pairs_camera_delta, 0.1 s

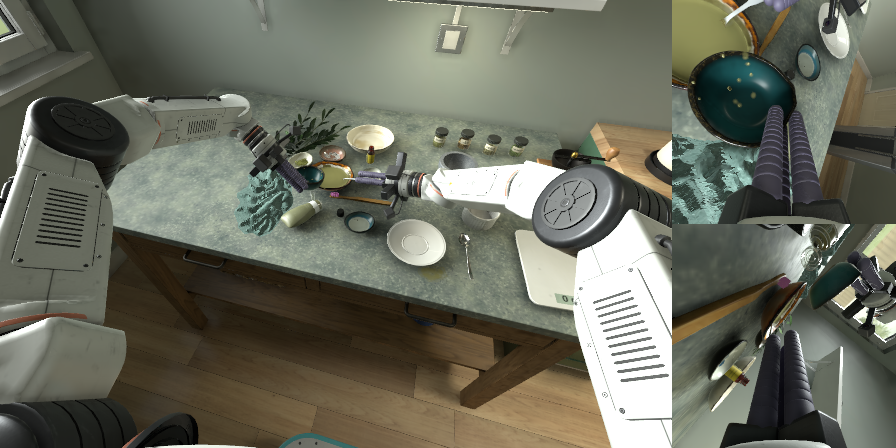R 72 -131 878, -81 -19 56, -57 52 -64, 8. L -90 -104 835, 67 67 32, 37 7 -92, 10. Camera 644, 0 -65 -76

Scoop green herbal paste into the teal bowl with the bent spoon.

R: position x=+0 y=+0 z=+0 grip=-8 | L: position x=+0 y=+0 z=+0 rotation rx=+0.1 ry=+0.0 rz=+0.0 grip=-10
